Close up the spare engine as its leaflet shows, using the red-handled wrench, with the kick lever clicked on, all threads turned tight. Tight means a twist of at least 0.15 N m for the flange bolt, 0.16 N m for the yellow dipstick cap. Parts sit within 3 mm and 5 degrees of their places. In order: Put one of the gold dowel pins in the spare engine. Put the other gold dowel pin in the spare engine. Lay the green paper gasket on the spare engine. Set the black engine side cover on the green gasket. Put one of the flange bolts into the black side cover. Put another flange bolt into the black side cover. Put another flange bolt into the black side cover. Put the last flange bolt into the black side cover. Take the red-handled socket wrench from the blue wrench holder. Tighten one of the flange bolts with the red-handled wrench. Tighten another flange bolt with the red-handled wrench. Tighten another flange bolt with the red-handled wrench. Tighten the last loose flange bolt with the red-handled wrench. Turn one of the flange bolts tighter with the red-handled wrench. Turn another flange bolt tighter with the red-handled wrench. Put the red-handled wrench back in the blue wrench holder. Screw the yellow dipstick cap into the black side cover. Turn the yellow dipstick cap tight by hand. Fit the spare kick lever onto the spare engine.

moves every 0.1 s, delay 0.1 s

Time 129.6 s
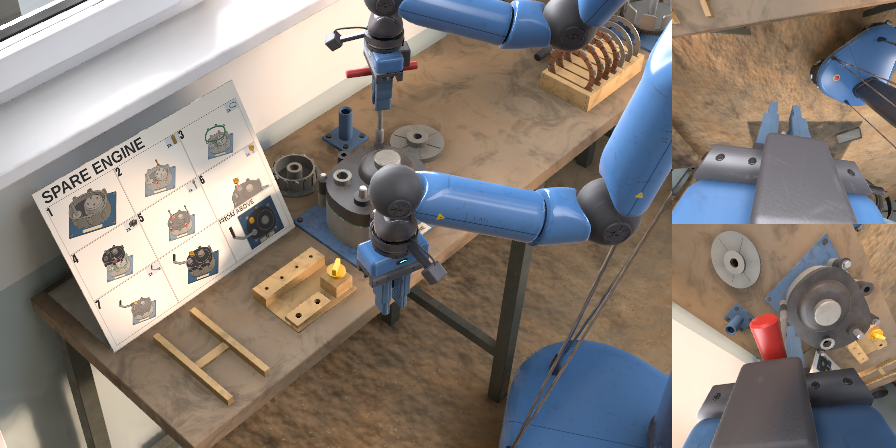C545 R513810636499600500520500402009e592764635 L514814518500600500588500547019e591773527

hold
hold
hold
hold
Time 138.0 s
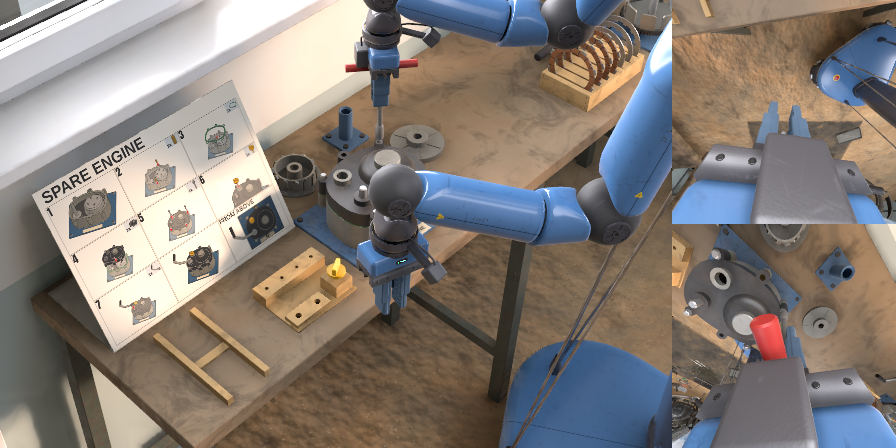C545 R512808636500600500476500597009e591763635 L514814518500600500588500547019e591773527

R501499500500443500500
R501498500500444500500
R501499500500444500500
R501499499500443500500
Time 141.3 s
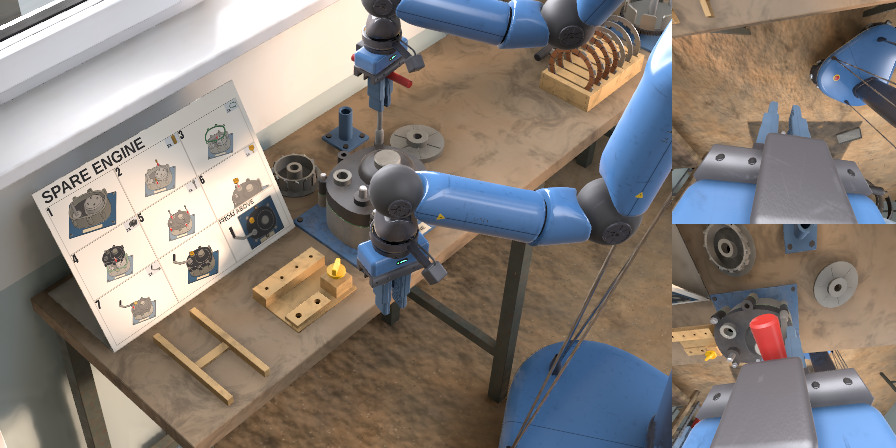C545 R512811637500600500572500569009e591764635 L514814518500600500588500547019e591773527

R501500501500556500500
R501500501500556500500
R501500500501557500500
R501500500501557500500
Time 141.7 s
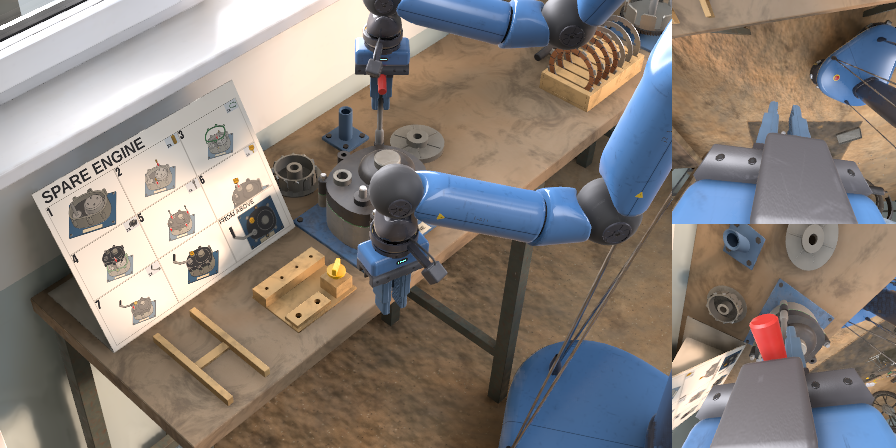C545 R512811637500600499599500489009e592764635 L514814518500600500588500547019e591773527

R501500500500556500500
R500500500500556500500
R500500500500557500500
R500500500500553500500
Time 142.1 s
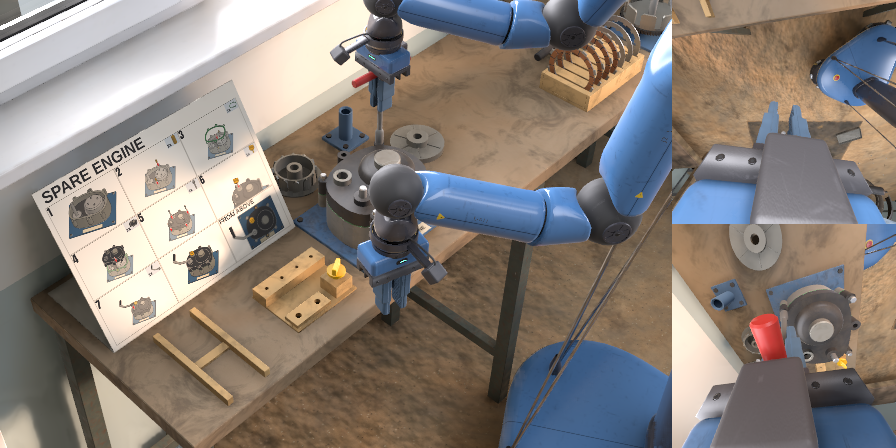C545 R513811637500600500556500417009e592764635 L514814518500600500588500547019e591773527

R500500500501532500500
R500500500501511500500
hold
hold
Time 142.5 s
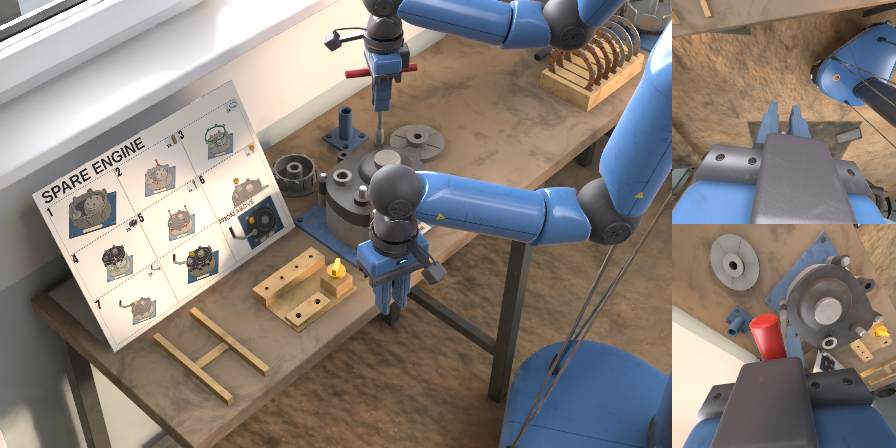C545 R513811636500600500518500402009e592764635 L514814518500600500588500547019e591773527

hold
hold
R500495501
R500491501500496500500
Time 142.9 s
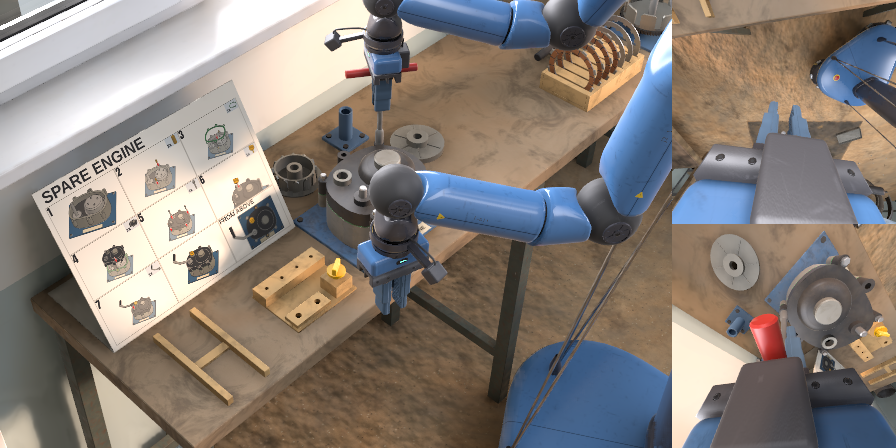C545 R513810636500600500519500402009e592764635 L514814518500600500588500547019e591773527

R500492501500476500500
R500496500500454500500
R500498500500445500500
R500499500500444500500
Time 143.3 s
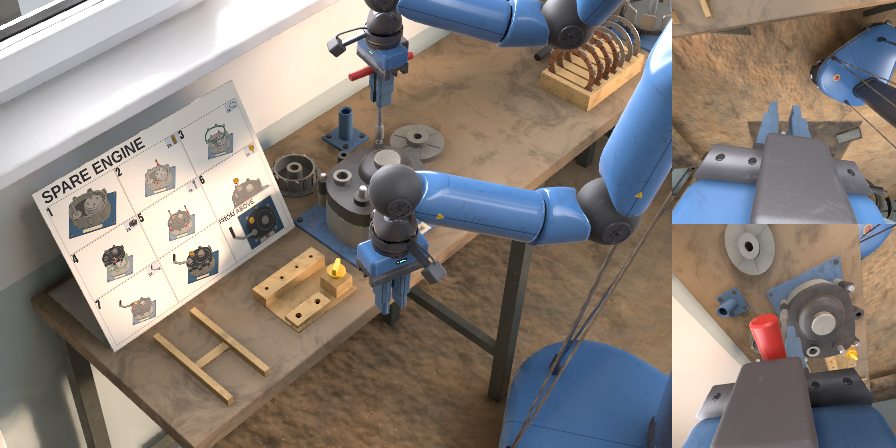C545 R513808637500600500562500421009e591764635 L514814518500600500588500547019e591773527

R500499500500444500500
R500499500500443500500
R499499500500443500500
R499499500499444500500
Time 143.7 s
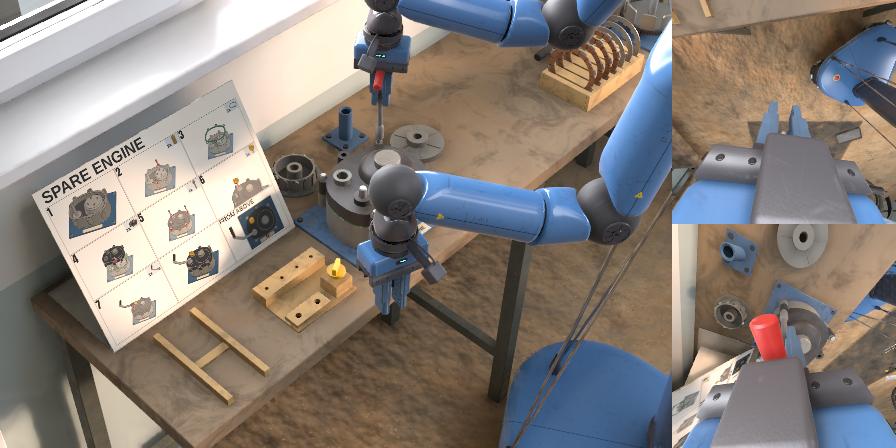C545 R512808637500600501600500496009e591764635 L514814518500600500588500547019e591773527

R500499500499444500500
R500499500500443500500
R500499500501443500500
R500499499500444500500
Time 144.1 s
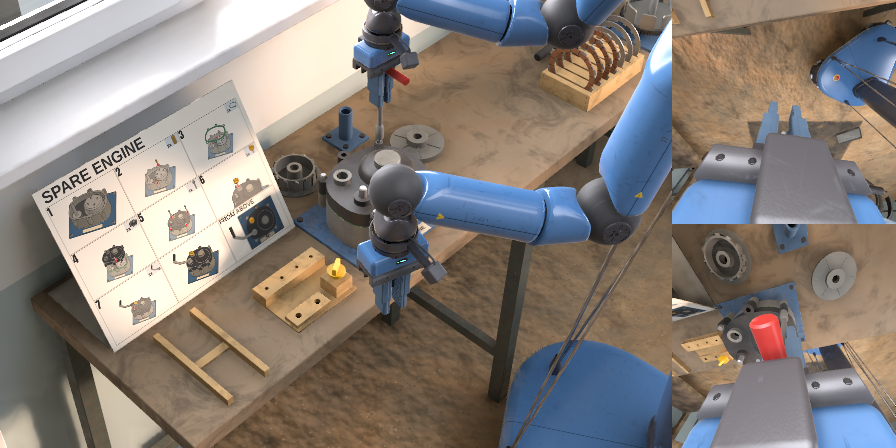C545 R512808637500600500567500574009e591763635 L514814518500600500588500547019e591773527

R500499499500444500500
R500499499500443500500
R500499499500443500500
R500499500500444500500
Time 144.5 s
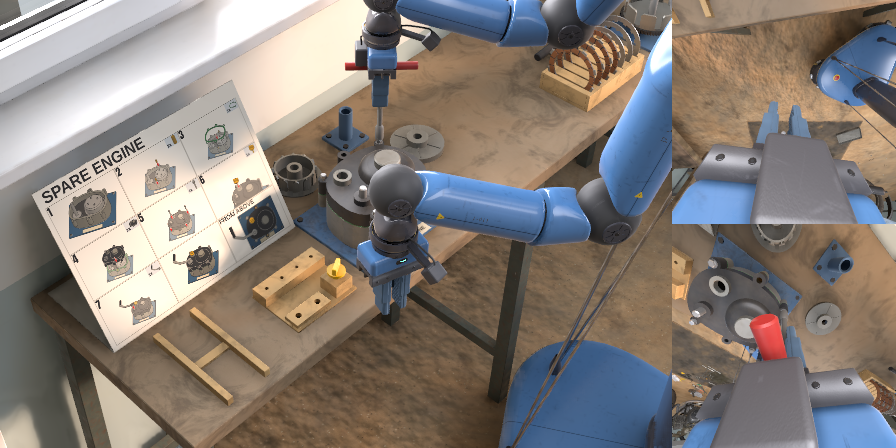C545 R512808636500600500486500599009e591763635 L514814518500600500588500547019e591773527

R501499500500444500500
R501499499500443500500
R501499499500443500500
R501499500500443500500
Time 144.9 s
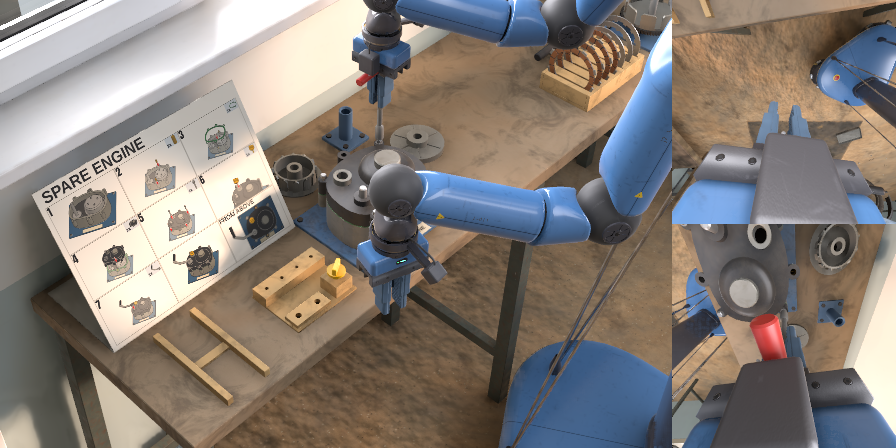C545 R512808636500600500415500553009e591763635 L514814518500600500588500547019e591773527

R501499500500444501500
R501499500500444501500
R501499500501443500500
R501499500500447500500
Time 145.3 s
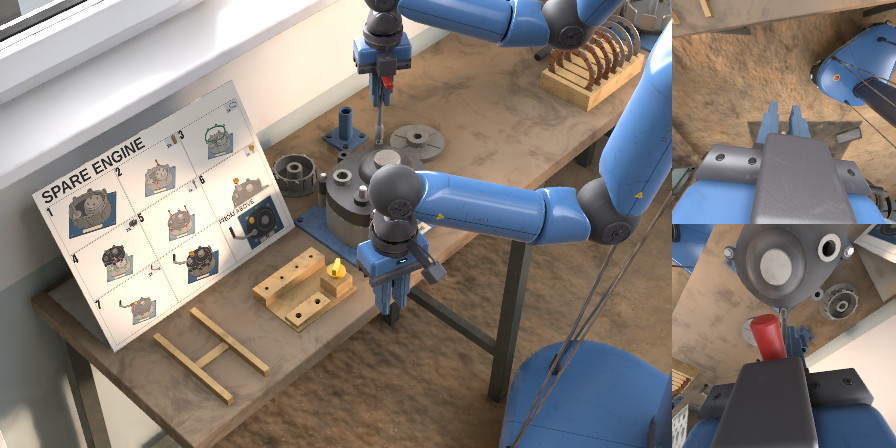C545 R512808636500600500405500470009e591764635 L514814518500600500588500547019e591773527

R501501500500468500500
R501504500500489500500
R500505500
R500505500
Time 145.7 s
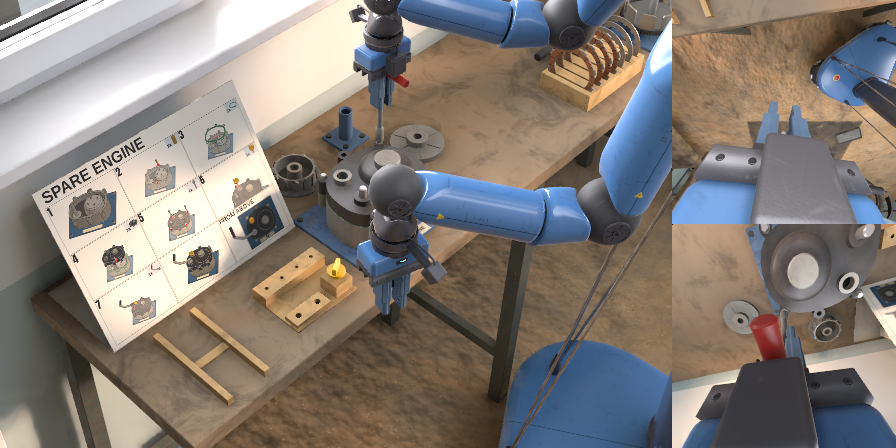C545 R513810636500600500425500434009e592764635 L514814518500600500588500547019e591773527

hold
hold
hold
R500500500501524500500
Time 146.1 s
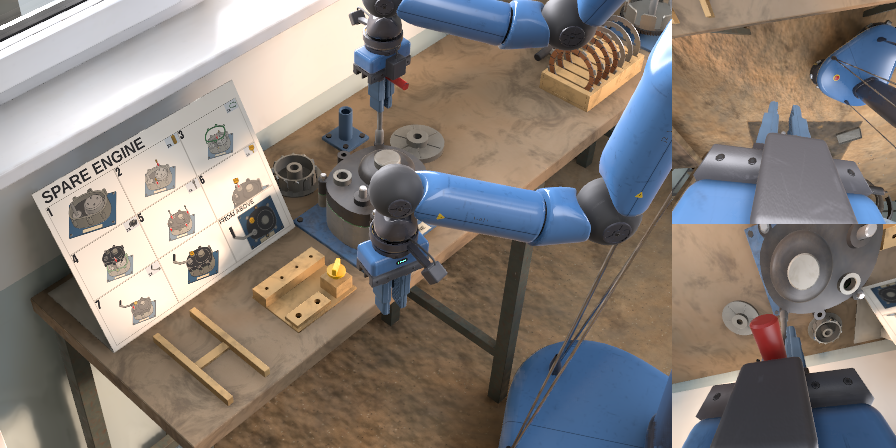C545 R513811636500600500424500435009e592764635 L514814518500600500588500547019e591773527

R500500500501549500500
R500500500500556500500
R500500500500556500500
R500500500501557500500
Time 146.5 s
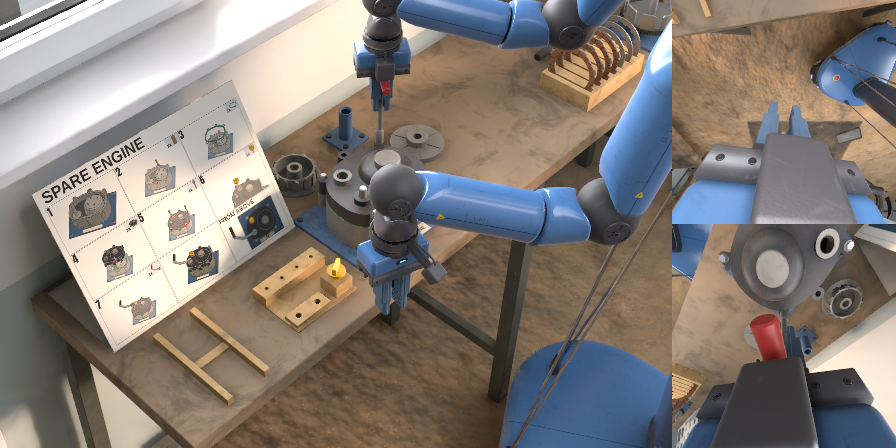C545 R512811636500600499400500498009e591764635 L514814518500600500588500547019e591773527

R500500501501557500500
R500500501500556500500
R500500501500556500500
R500500501500557500500
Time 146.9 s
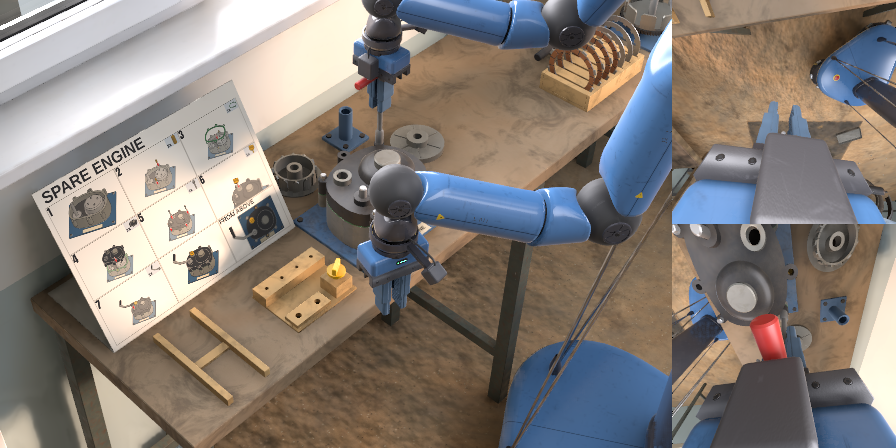C545 R512811636500600500434500575009e591764635 L514814518500600500588500547019e591773527

R500500501500557500500
R500500501500557500500
R500500501500556500500
R500500501500556500500
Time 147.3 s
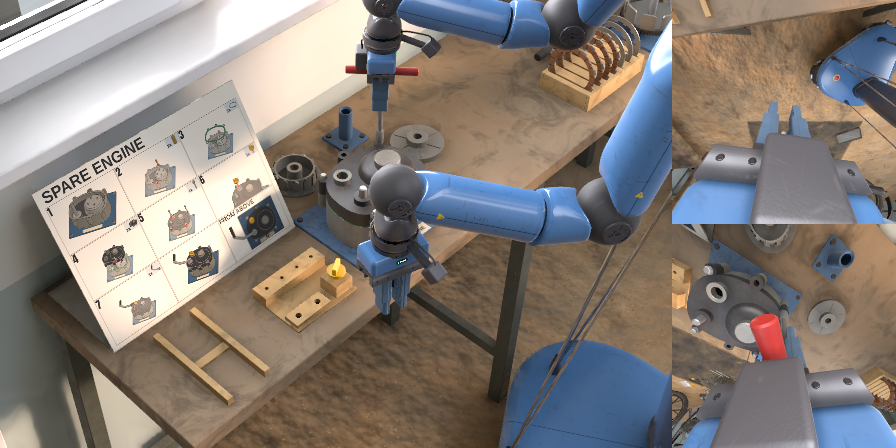C545 R512811636499600500516500599009e592764635 L514814518500600500588500547019e591773527

R500500501500557500500
R500500501500557500500
R501500501500556500500
R501500501500556500500
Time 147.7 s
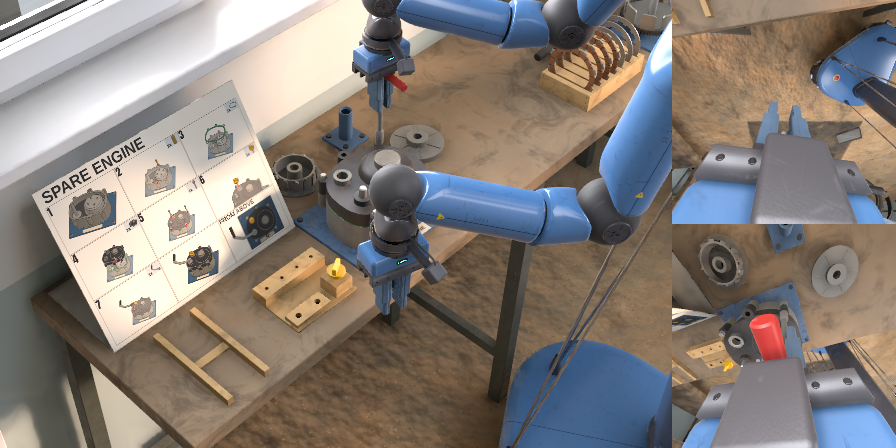C545 R512811637500600500586500552009e591764635 L514814518500600500588500547019e591773527

R501500501500557500500
R501500500500557500500
R501500500500557500500
R501500500500556500500
